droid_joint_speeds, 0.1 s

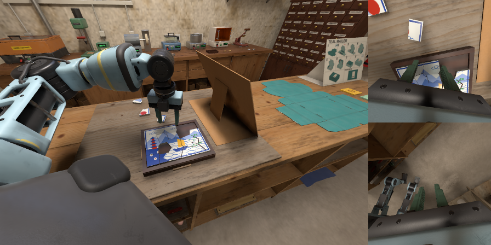R joints 136 55 -85 125 -76 98 42, 415 -229 103, 0 0 -100, 50 -87 0, 25. L joints 137 65 -94 116 97 -95 80, 467 327 74, 3 2 -100, 50 -87 0, 56. Torso joints 298. Base. Head 38 41. Camera 213 52 387, 59 46 -66, 61 -79 0

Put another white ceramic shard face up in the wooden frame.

[-0.01, 0.00, -0.01, 0.00, -0.01, -0.01, 0.00, 0.77, -0.03, 0.08, -0.05, -0.51, -0.08, 0.02, -2.15, 0.49, 0.005, 0.000, 0.000, 0.00, 0.00, 0.00]
